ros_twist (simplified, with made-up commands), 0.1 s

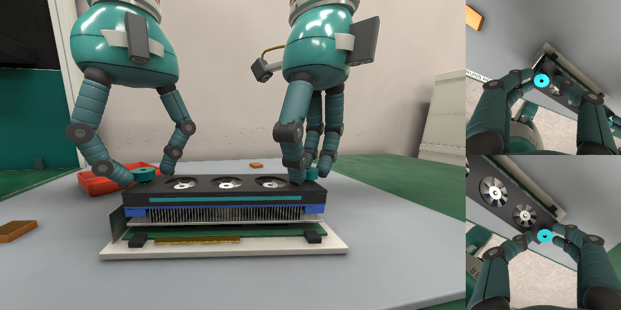R 373 -92 89, 1 0 -100, 69 -72 0, 28, tips 0 -23 145, 12 22 146, -12 22 146. L 374 93 90, 0 0 -100, 58 -81 1, 29, tips 0 23 146, 12 -23 147, -12 -22 146. Base. Camera 188 -2 141, 98 -2 -20, -2 -100 0

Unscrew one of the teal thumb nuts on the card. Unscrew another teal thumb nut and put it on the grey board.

right_twist: {linear: {x: 0.003, y: 0.000, z: 0.004}, angular: {x: 0.00, y: 0.02, z: -2.08}}
right_gripper: {position: 0.028}
right_thumb: {thumb_x: 0.000, thumb_y: 0.000, thumb_z: 0.000}
right_index: {index_x: 0.000, index_y: 0.000, index_z: 0.000}
right_middle: {middle_x: 0.000, middle_y: 0.000, middle_z: 0.000}
left_twist: {linear: {x: -0.008, y: 0.001, z: 0.002}, angular: {x: 0.00, y: -0.04, z: -2.06}}
left_gripper: {position: 0.029}
left_thumb: {thumb_x: 0.000, thumb_y: 0.000, thumb_z: 0.000}
left_index: {index_x: 0.000, index_y: 0.000, index_z: 0.000}
left_middle: {middle_x: 0.000, middle_y: 0.000, middle_z: 0.000}
cmd_vel: {linear: {x: 0.000, y: 0.000}, angular: {z: 0.00}}
